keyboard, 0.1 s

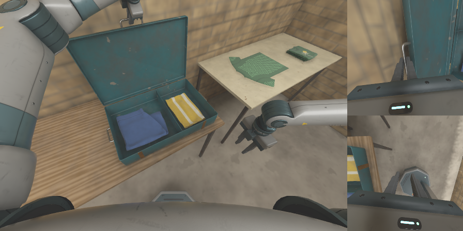R 320 590 244, 0 100 0, 34 0 -94, 40. L -219 257 784, -35 69 63, 32 72 -61, 10. Base. Head 0 54. Camera 808, 0 81 58, 100 0 0

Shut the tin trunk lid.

L> d7 s14 x3
